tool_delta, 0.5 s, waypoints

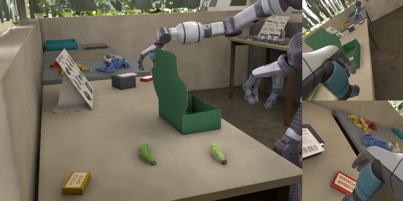R -32 421 2217, -1 100 -1, -84 0 54, 88, tips 21 4 153, 30 112 155, 6 112 155. L 383 347 1145, -10 99 13, 62 17 -77, 34, tips 21 -30 153, 30 -85 154, 6 -85 155. Base. Camera 1285, -1 28 96, 100 3 0

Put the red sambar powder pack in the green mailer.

R494511545t500501500i500500500m500500500 L500500500500500500501t500500501m500500499 B500500500
